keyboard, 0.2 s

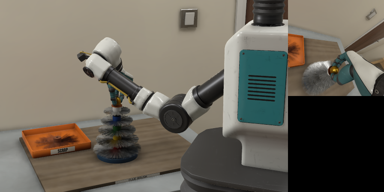R -95 486 1531, 0 100 0, 32 0 95, 21, tips 15 28 124, 24 63 125, 7 64 125, -10 43 56, -22 42 51. Base. Camera 1468, 0 29 96, 100 0 0

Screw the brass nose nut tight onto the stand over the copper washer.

> x15 thumb -1 -8 4 index 1 4 2 middle 0 4 2
